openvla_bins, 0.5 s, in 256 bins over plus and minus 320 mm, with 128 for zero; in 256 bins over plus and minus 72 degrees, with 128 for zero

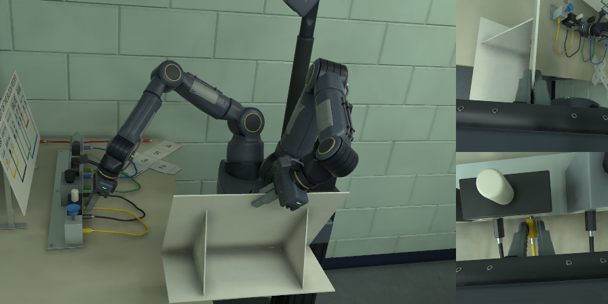R -450 174 1634, -50 82 27, -24 -44 87, 13. L 68 113 1167, -72 46 52, -13 -83 55, 3. Base. Camera 1788, 10 -90 -42

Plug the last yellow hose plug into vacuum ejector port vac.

130 128 129 128 128 128 0 128 128 128 128 128 128 1 128 128 128
